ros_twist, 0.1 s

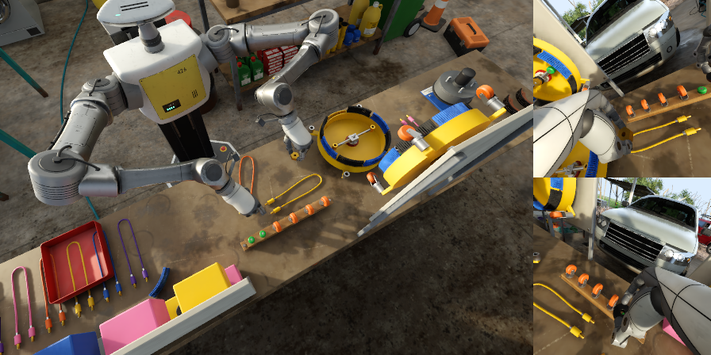R 650 -10 173, -3 31 -95, 100 8 0, 15, tips 16 29 123, 17 72 124, 7 48 68, -11 46 61. L 597 205 217, 0 0 -100, -99 -17 0, 10, tips 16 -32 134, 17 -68 135, 7 -48 68, -11 -47 60. Base. Camera 926 -172 1024, -35 27 -90, 60 80 0

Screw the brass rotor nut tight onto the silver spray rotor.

right_twist: {linear: {x: -0.003, y: 0.001, z: 0.002}, angular: {x: 0.00, y: 0.00, z: 0.00}}
right_gripper: {position: 0.000}
right_thumb: {thumb_x: 0.000, thumb_y: 0.000, thumb_z: 0.000}
right_index: {index_x: 0.000, index_y: 0.000, index_z: 0.000}
right_middle: {middle_x: 0.000, middle_y: 0.000, middle_z: 0.000}
right_ring: {ring_x: 0.000, ring_y: 0.000, ring_z: 0.000}
left_twist: {linear: {x: -0.003, y: 0.002, z: 0.002}, angular: {x: 0.00, y: 0.00, z: 0.00}}
left_gripper: {position: 0.000}
left_thumb: {thumb_x: 0.000, thumb_y: 0.000, thumb_z: 0.000}
left_index: {index_x: 0.000, index_y: 0.000, index_z: 0.000}
left_middle: {middle_x: 0.000, middle_y: 0.000, middle_z: 0.000}
left_ring: {ring_x: 0.000, ring_y: 0.000, ring_z: 0.000}
cmd_vel: {linear: {x: 0.018, y: 0.202}, angular: {z: 0.20}}
